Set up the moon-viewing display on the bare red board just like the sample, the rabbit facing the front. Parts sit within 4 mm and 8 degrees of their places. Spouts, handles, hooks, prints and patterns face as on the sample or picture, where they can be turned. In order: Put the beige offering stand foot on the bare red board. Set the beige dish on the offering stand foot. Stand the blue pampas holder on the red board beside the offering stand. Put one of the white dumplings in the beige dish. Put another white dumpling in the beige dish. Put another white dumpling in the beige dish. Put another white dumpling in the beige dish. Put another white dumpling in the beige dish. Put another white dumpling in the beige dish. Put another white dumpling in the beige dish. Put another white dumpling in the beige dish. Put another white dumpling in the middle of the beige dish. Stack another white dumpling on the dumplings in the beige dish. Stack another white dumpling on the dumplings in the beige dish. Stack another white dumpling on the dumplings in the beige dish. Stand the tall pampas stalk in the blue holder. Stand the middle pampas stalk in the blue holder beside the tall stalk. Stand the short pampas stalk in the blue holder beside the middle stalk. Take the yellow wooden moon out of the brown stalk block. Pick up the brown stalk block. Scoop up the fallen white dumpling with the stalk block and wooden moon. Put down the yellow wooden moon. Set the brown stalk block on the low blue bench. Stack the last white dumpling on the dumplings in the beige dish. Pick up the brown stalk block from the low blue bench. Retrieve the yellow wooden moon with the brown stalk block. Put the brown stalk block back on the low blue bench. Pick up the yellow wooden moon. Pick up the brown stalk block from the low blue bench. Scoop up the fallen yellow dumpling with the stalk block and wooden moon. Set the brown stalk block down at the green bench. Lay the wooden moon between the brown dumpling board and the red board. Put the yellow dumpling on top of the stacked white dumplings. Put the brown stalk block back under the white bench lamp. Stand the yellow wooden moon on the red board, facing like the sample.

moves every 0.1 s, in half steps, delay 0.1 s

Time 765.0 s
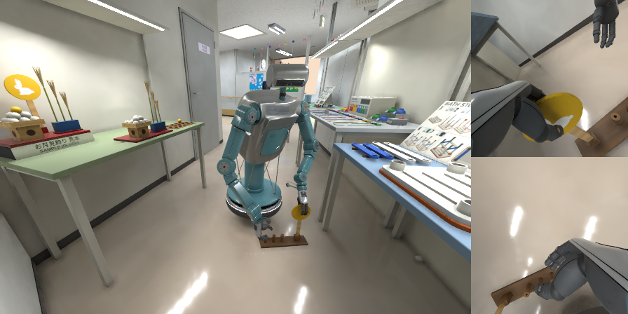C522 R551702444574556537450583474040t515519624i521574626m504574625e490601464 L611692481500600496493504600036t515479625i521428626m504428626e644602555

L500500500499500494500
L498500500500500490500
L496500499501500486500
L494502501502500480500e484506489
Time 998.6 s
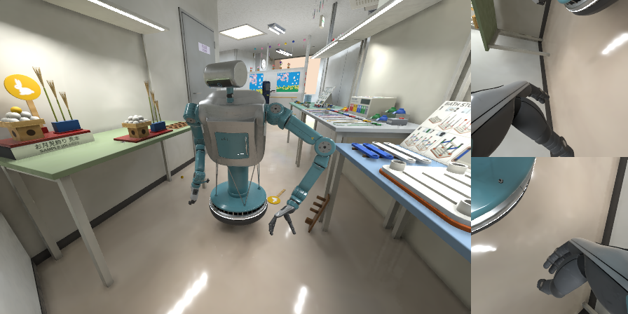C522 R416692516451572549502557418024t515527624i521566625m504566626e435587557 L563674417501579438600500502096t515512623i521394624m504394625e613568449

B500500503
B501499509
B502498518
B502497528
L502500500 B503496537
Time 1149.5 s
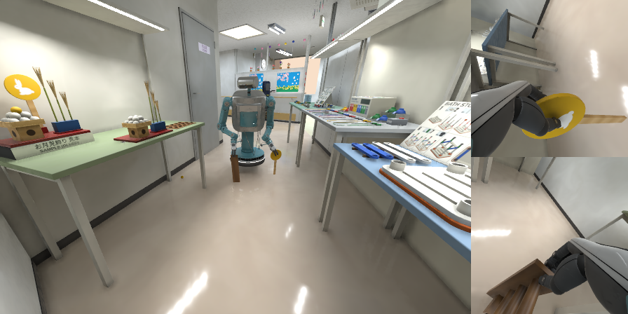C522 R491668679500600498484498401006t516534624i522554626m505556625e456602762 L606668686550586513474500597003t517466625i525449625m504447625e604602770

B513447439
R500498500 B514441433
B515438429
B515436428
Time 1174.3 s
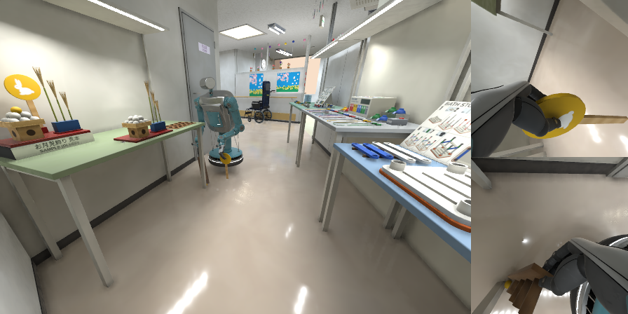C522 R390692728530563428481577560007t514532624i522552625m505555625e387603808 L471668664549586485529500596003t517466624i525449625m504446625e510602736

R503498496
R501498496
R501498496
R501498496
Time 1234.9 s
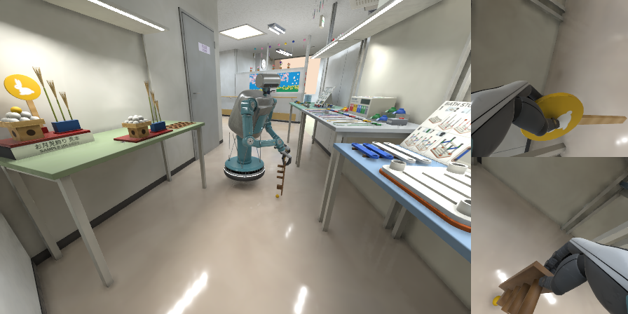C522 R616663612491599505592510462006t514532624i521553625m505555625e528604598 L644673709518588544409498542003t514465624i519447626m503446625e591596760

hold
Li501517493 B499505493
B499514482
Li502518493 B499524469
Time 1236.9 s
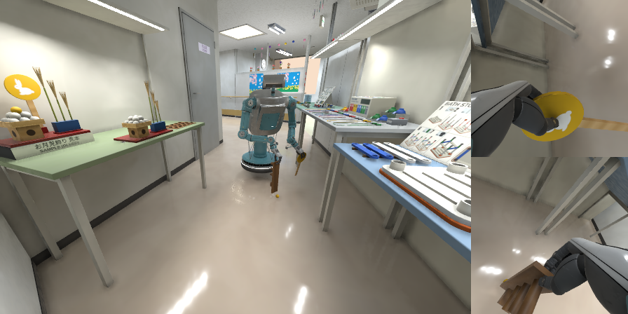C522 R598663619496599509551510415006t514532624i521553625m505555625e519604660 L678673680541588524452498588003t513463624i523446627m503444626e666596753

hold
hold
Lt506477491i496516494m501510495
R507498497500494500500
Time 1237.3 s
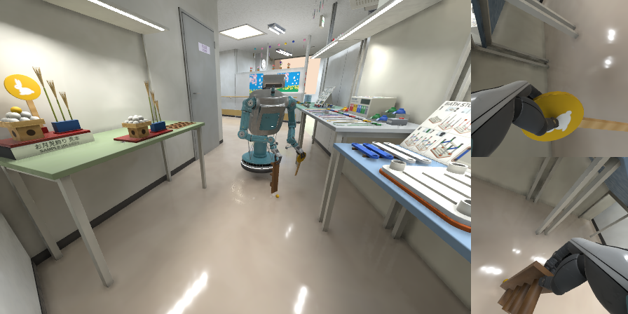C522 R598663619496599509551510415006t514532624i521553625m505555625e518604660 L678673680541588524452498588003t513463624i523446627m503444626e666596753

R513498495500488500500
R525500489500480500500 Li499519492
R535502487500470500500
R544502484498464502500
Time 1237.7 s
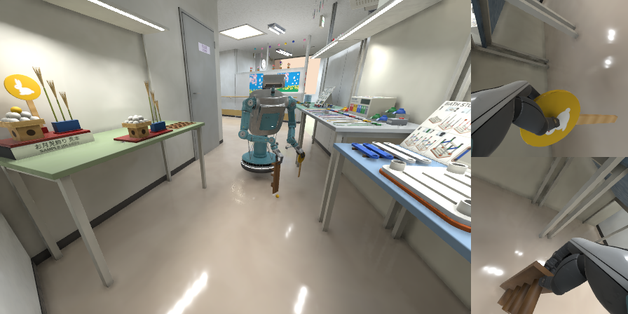C522 R602663617495599509560510421006t514532624i521553625m505555625e520603657 L678673680541588524452498588002t516464624i516445626m503447625e666596753

R546500483498462502500 Li503520491m501505497
R546500483500462500500
R544502482500462500500 Lt501476490i501519492
R540504486500464500500 Li497515494m501508496
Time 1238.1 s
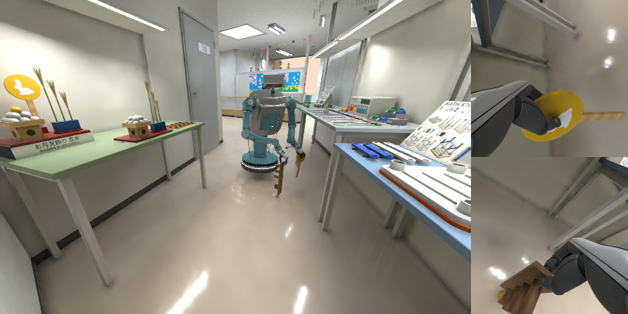C522 R611664614492600506580510440006t514532624i521553625m505555625e526600648 L678673680541588524452498588003t517465625i524447626m504446625e666596753

R533508486500470500500 Li495513495
R520518492500480500500
R509528496 Li496515494
R500534500500496500500 Li498518492
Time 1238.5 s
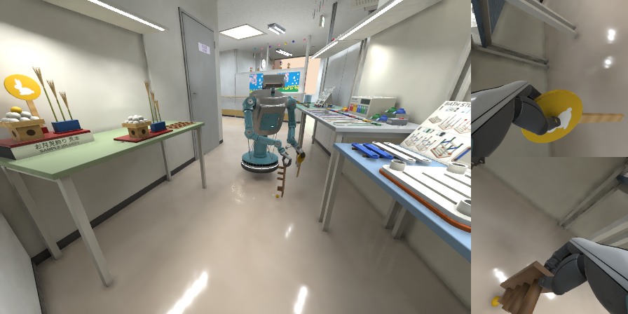C522 R617667611491599504590510457006t514532624i521553625m505555625e533597642 L678673680541588524452498588003t517463624i521445627m504446625e666596753

R500534502m500494498
R498530502
R498524502 Lt500477490i502520492m500507497
R498514502
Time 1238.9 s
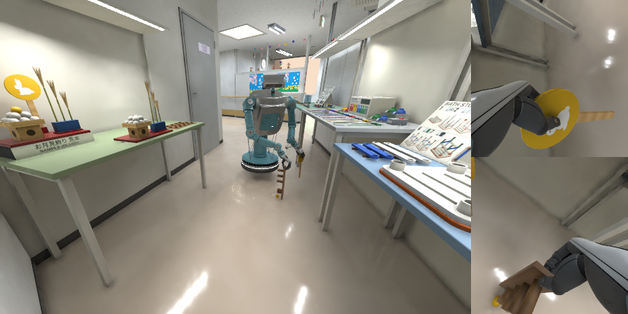C522 R617674611491600504590510458007t514532624i521553625m505555625e536598643 L678673680541588524452498588002t517463624i517445626m504447624e666596753

hold
Lt499477490i503521491m501505497
hold
hold
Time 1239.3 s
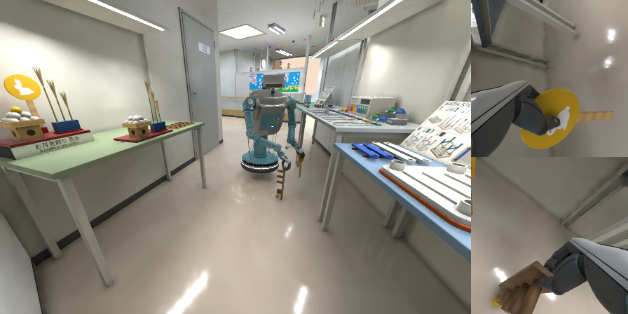C522 R617676612491600504590510458007t514532624i521553625m505555625e537598643 L678673680541588524452498588002t516464624i520446627m504447625e666596753

Li498515493m500508496
R500498498 Li497513494m500510495
hold
hold
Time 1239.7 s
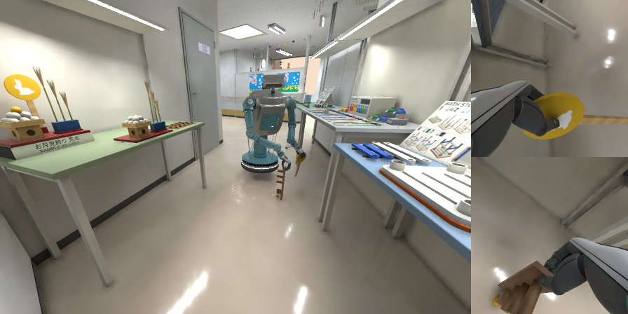C522 R616676611491600504590510458006t514532624i521553625m505555625e537598643 L678673680541588524452498588003t514464624i523447626m503445625e666596753

hold
R494500499498500500500
R488500500
R482500500498500502500
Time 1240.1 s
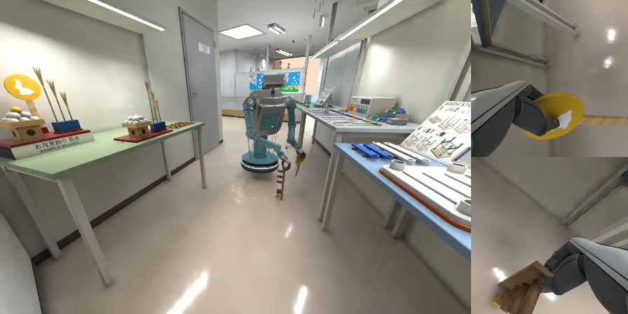C522 R616676611491600503590509457007t514532624i521553625m505555625e536598643 L678673680541588524452498588003t514464624i523447626m503445625e666596753

R481500502498500502500 Li497515494m501509496
R485502503
R491500502
R493498503
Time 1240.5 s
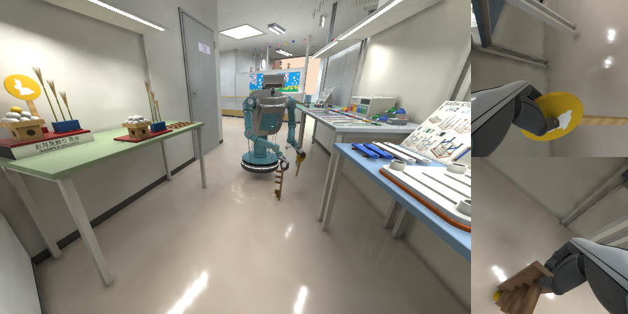C522 R612676612491600502590509457006t514532624i521553625m505555625e533598644 L678673680541588524452498588003t514464624i521446626m503445625e666596753

Li499517493
R498498502
hold
hold
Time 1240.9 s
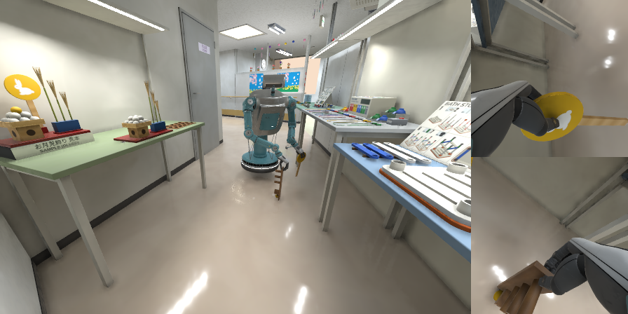C522 R612676612491600502590509457006t514532624i521553625m505555625e532599645 L678673680541588524452498588003t514464624i520446626m503445625e666596753

hold
hold
hold
hold
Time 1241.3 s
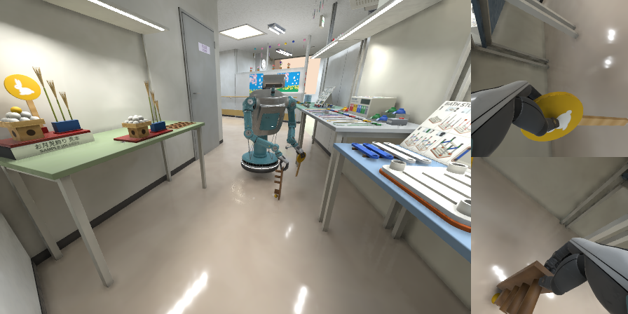C522 R612676612491600502590509457006t514532624i521553625m505555625e532599645 L678673680541588524452498588003t514464624i520446626m503445625e666596753

hold
hold
hold
R496498499500504500500
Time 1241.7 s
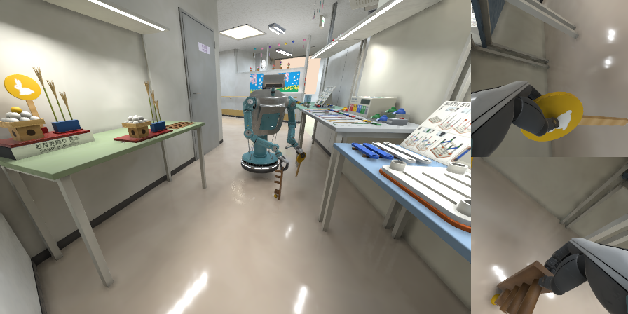C522 R612676612491600502590509457006t514532624i521553625m505555625e532599645 L678673680541588524452498588003t514464624i520446626m503445625e666596753

R491498496500508500500
R487498495500510500500
R487498495500512500500e487502504
R486498497500510500500e487502504
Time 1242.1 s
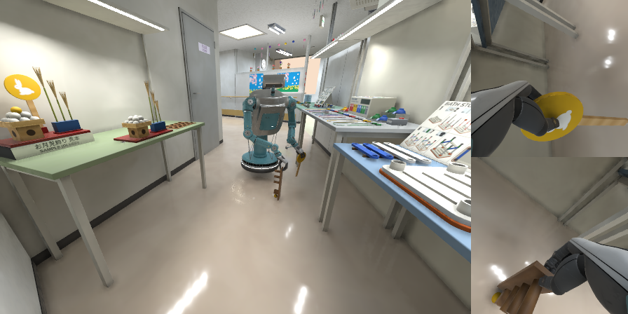C522 R609676611491600502587509452006t514532624i521553625m505555625e530599646 L678673680541588524452498588003t514464624i520446626m503445625e666596753

R488498500500506500500e489502504
R491498502e493500505
Re496500501
hold
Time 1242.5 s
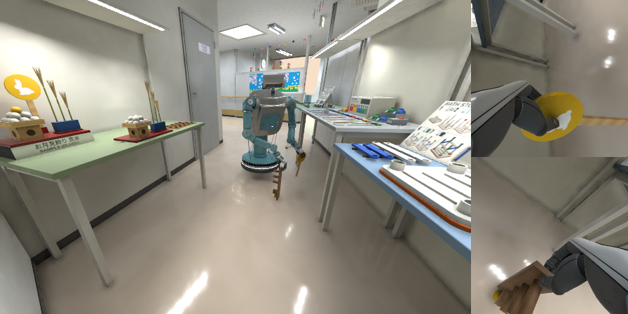C522 R607676612491600503585509449006t514532624i521553625m505555625e528599646 L678673680541588524452498588003t514464624i520446626m503445625e666596753

R500498500
hold
hold
hold
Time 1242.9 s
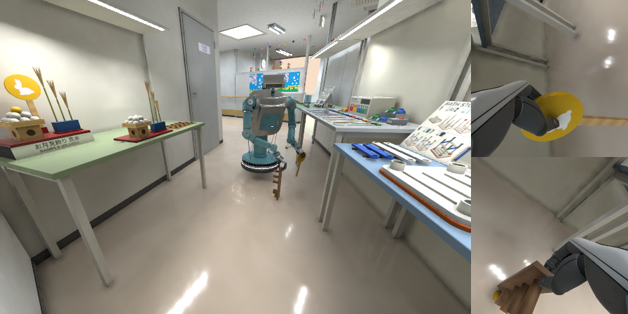C522 R607676612491600503585509449006t514532624i521553625m505555625e528600646 L678673680541588524452498588003t514464624i520446626m503445625e666596753

Lt502477491
hold
B499499500
hold
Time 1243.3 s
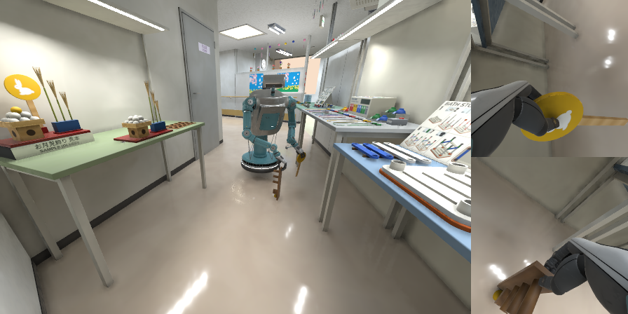C522 R607676612491600503585509449006t514532624i521553625m505555625e528600646 L678673680541588524452498588003t514464624i520446626m503445625e666596753

B499498500
B498498500
Ri498478488m500493496 B498498500
B498498500
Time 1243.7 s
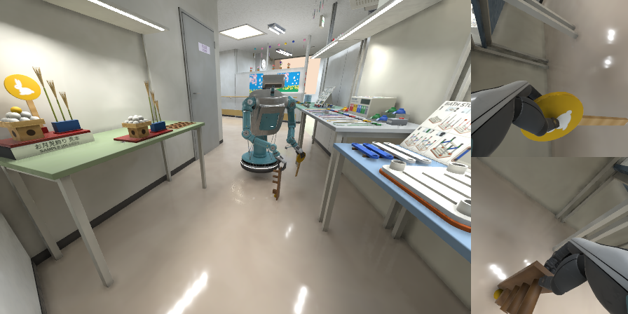C522 R606676612491600503585509449006t514532624i521553625m505555625e527600647 L677673681541588524452498588003t514464624i520447626m503445625e665596753

B498498500
B497498500
B497497500
B496497500
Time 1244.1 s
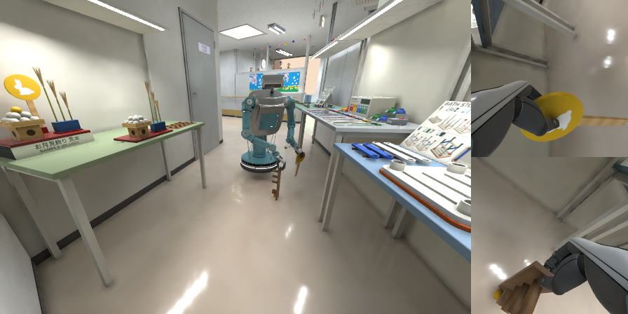C522 R605676613491600503585509449006t514532624i522553625m504555625e526600647 L675673681541588524452498588003t514464624i520447626m503445625e664596754

B496496500
R500498500 B496496500
B496496500
B496496500
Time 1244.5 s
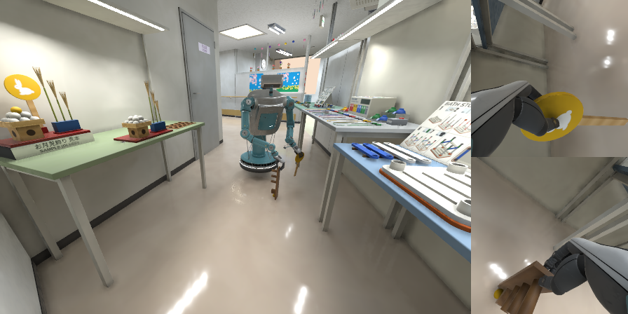C522 R603676614491600503585509449006t514532624i522553625m504555625e524600648 L673673682541588524452498588003t514464624i520447626m503445625e662596755

B495496500
B495495500
B495495500
B494495500
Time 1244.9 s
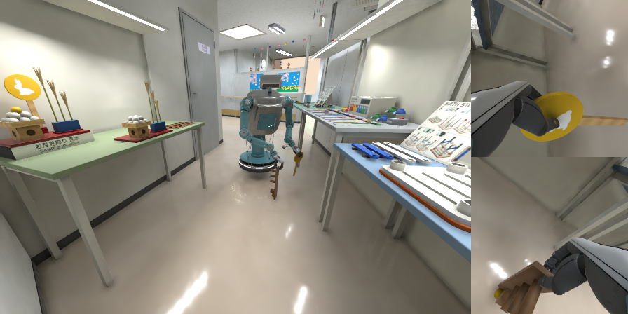C522 R600676615491600503585509449006t514532624i522553625m504555625e521600650 L671673684541588524452498588003t514464624i520447626m503445625e659596756

B494495500
B494494500
B494494500
B493494500
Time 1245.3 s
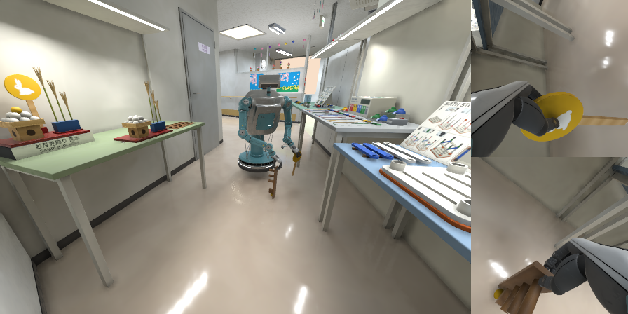C522 R597676617491600503585509449006t514532624i522553625m504555625e518600651 L668673685541588524452498588003t514464624i520447626m503445625e656596758

B493494500
B493493500
B493493500
B492493500
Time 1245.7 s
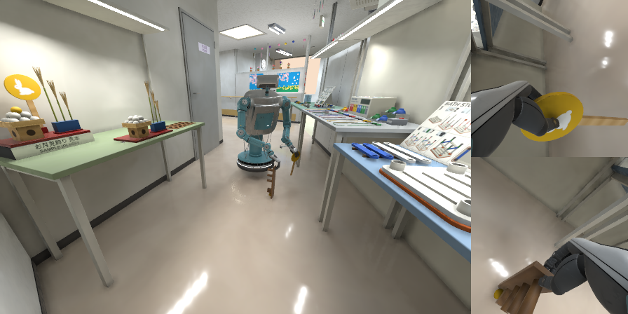C522 R593676619491600503585509449006t514532624i522553625m504555625e514600653 L664673687541588524452498588003t514464624i520447626m503445625e653596760

B492493500
B492492500
B492492500
B491492500
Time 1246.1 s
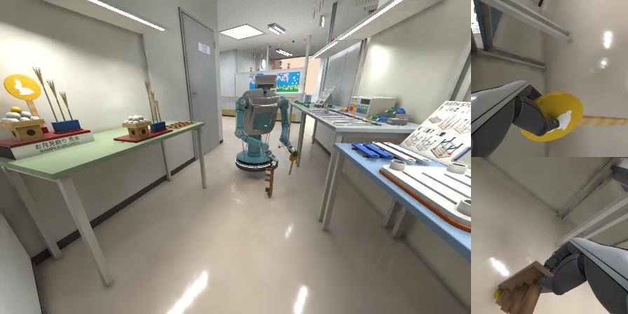C522 R589676621491600503585509449006t514532624i522553625m504555625e510600656 L660673690541588524452498588003t514464624i520447626m503445625e648596762

B491492500
B491492500
B491492500
B490491500
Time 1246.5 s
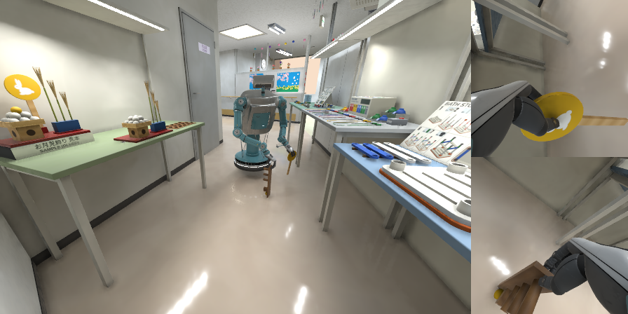C522 R584676624491600503585509449006t514532624i522553625m504555625e505600658 L655673692541588524452498588003t514464624i520447626m503445625e644596764

B490491500
B490491500
B490491500
B490490500
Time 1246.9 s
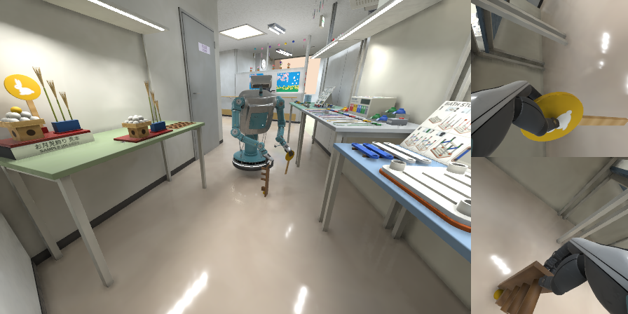C522 R579676626491600503585509449006t514532624i522553625m504555625e500600661 L650673695541588524452498588003t514464624i520447626m503445625e639596767

B490490500
B489490500
B489491500
B489490500
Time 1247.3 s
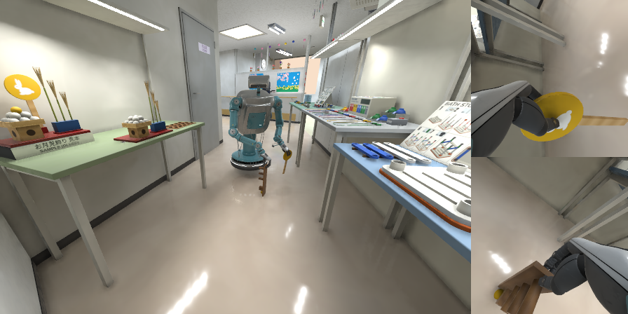C522 R574676629491600503585509449006t514532624i522553625m504555625e495600664 L644673698541588524452498588003t514464624i520447626m503445625e633596770

B489490500
B489490500
B489489500
B488489500
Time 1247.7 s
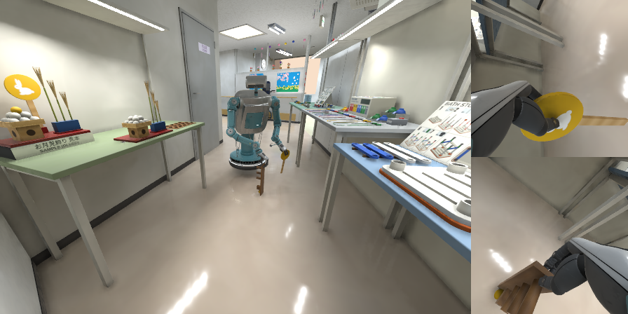C522 R568676633491600503585509449006t514532624i522553625m504555625e489600667 L638673701541588524452498588003t514464624i520447626m503445625e627596773

B488489500
B488489500
B488489500
B488489500
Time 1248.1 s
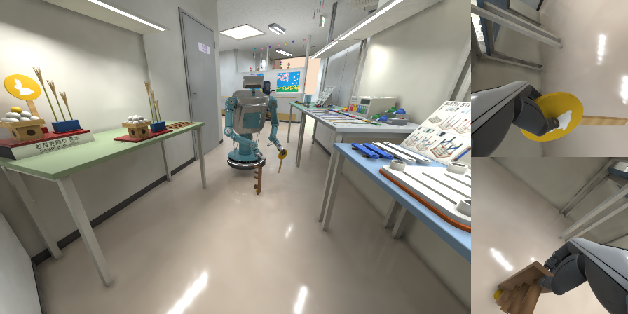C522 R561676636491600503585509449006t514532624i522553625m504555625e483600670 L632673705541588524452498588003t514464624i520447626m503445625e621596777

B488489500
B488489500
B488489500
B488489500
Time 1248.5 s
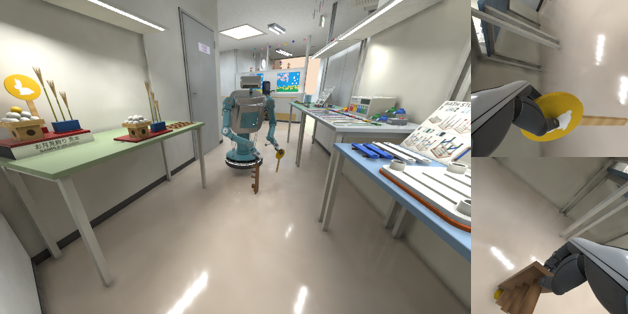C522 R555676639491600503585509449006t514532624i522553625m504555625e476600674 L625673708541588524452498588003t514464624i520447626m503445625e614596780

Lt503478491i500518492 B487488500
B487488500
B487488500
B488489500
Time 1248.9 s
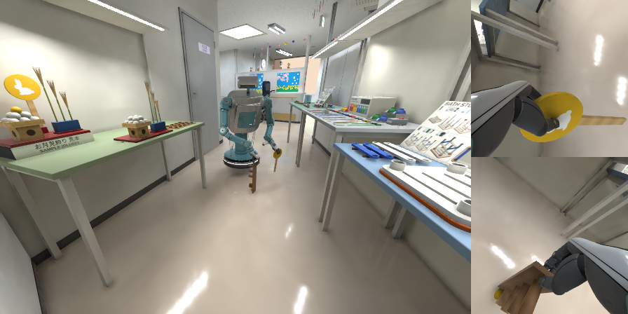C522 R548676643491600503585509449006t514532624i522553625m504555625e470600677 L619673712541588524452498588003t514465624i519447626m503446625e608596784

B488488500
B487488500
B487488500
B487488500
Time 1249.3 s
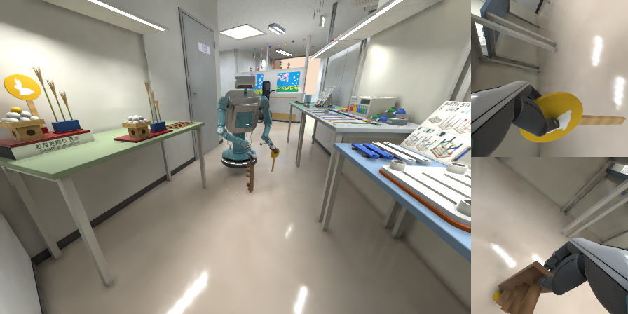C522 R542676646491600503585509449006t514532624i522553625m504555625e463600681 L612673715541588524452498588003t514465624i519447626m503446625e601596787

B487488500
B487488500
B487488500
B487488500
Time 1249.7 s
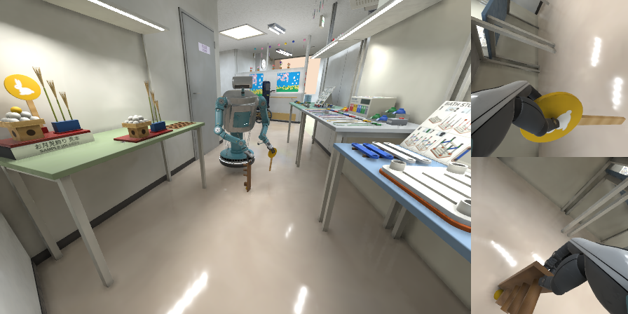C522 R535676650491600503585509449006t514532624i522553625m504555625e456600685 L605673719541588524452498588003t514465624i519447626m503446625e594596791

B487488500
B487488500
B487488499
B487489499
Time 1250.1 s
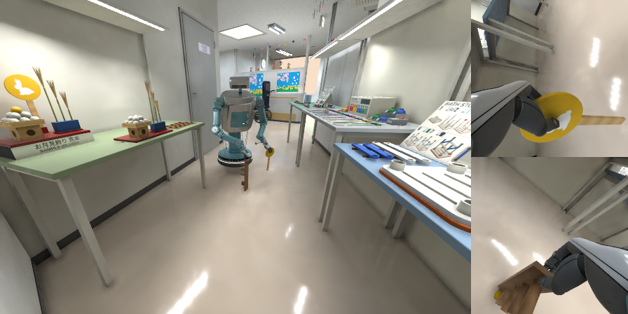C522 R528676654491600503585509449006t514532624i522553625m504555625e449600688 L598673723541588524452498588003t514465624i519447626m503446625e587596795

B487489500
B487488501
Lt502477491i501518492 B487488500
B487488500
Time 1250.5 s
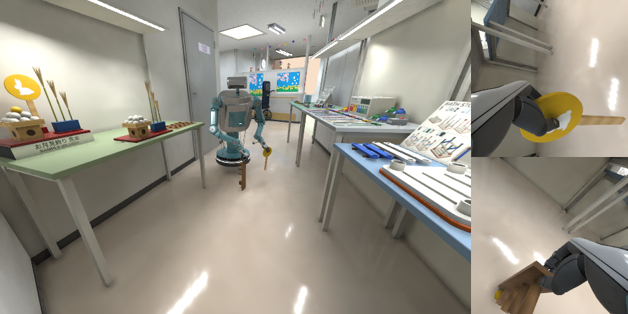C522 R521676658491600503585509449006t514532624i522553625m504555625e442600692 L591673726541588524452498588003t514465624i519447626m503446625e580596798

B487488500
B488488500
B488488500
B487489500
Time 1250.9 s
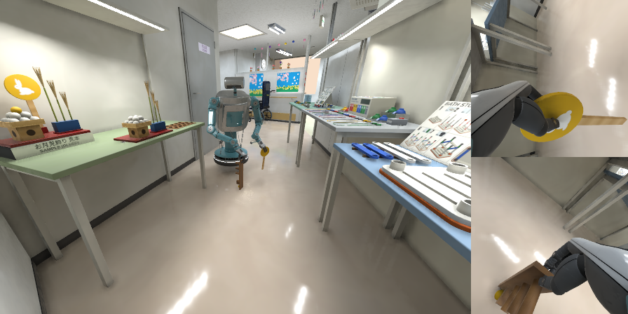C522 R514676661491600503585509449006t514532624i522553625m504555625e435600696 L585673730541588524452498588003t514465624i519447626m503446625e574596802

B487489500
B488489500
B488488500
B488488500
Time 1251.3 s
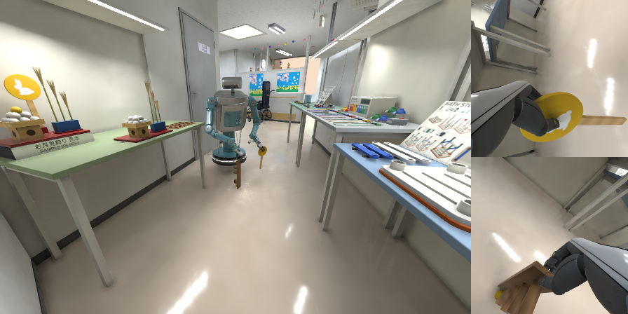C522 R508676665491600503585509449006t514532624i522553625m504555625e429600699 L578673733541588524452498588003t514465624i519447626m503446625e567596805

B488489500
B488489500
B488489500
B488489500
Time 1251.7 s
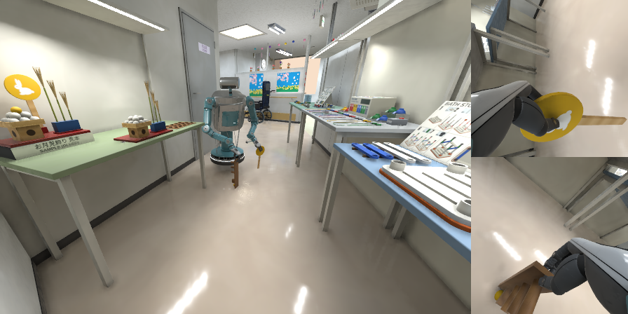C522 R501676668491600503585509449006t514532624i522553625m504555625e422600703 L571673737541588524452498588003t514465624i519447626m503446625e561596809

B488490500
B489490500
B489490500
B489489500
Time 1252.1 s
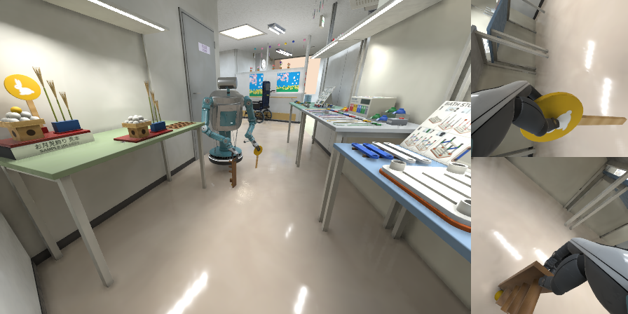C522 R495676671491600503585509449006t514532624i522553625m504555625e416600706 L565673740541588524452498588003t514465624i519447626m503446625e554596812

B489490500
B489490500
Rt507531486m500494497 B489490500
B489490500
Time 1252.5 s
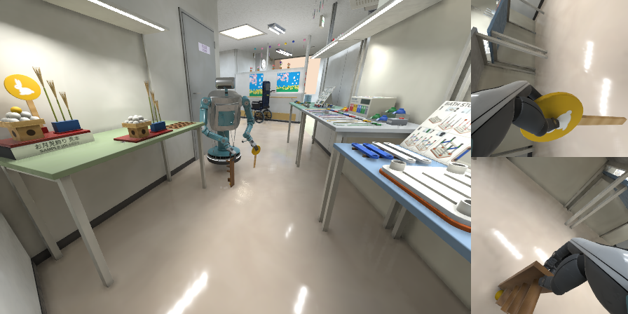C522 R489676675491600503585509449006t514532624i522553625m504555625e410600709 L560673743541588524452498588003t514465624i519447626m503446625e549596815

B490491500
B490491500
B490491500
B490491500
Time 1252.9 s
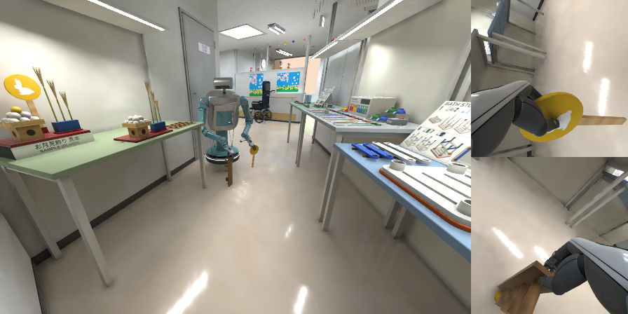C522 R484676677491600503585509449006t515533624i522553625m504555625e405600712 L554673746541588524452498588003t514465624i519447626m503446625e543596818

B491491500
B491491500
B491491500
B491492500
